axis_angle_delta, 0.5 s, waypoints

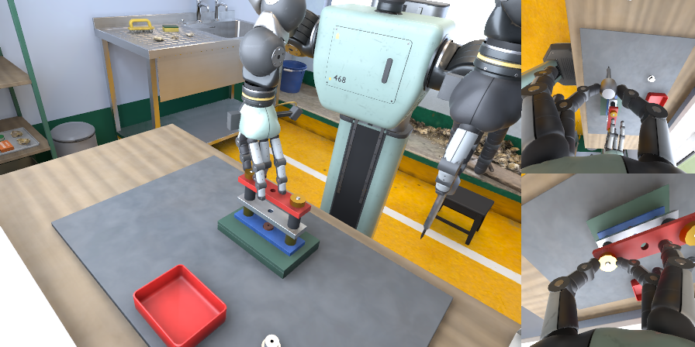R 520 -42 163, 0 0 -100, 39 92 0, 21, tips 0 -21 144, 23 78 145, 0 18 146, -23 78 145. L 514 290 295, 0 -1 -100, 99 -10 0, 20, tips 0 20 145, 23 -78 145, 0 -17 146, -23 -78 145. Base. Camera 997 300 532, -70 -47 -54, -60 80 8

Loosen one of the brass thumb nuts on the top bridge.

right position: -0.2 0.0 0.0; rotation: 0.00 0.00 1.00 67.3; gripper: 0.7; thumb: 0.0 2.0 -0.8; index: 0.0 0.0 0.0; middle: 0.0 -3.0 -1.4; ring: 0.0 0.0 0.0
left position: 0.0 0.0 0.0; rotation: 0.93 -0.34 0.11 0.1; gripper: 0.5; thumb: 0.0 -1.3 -0.5; index: 0.0 -0.1 0.0; middle: 0.0 1.8 -0.8; ring: 0.0 -0.1 0.0
base: 0.0 0.0 0.0
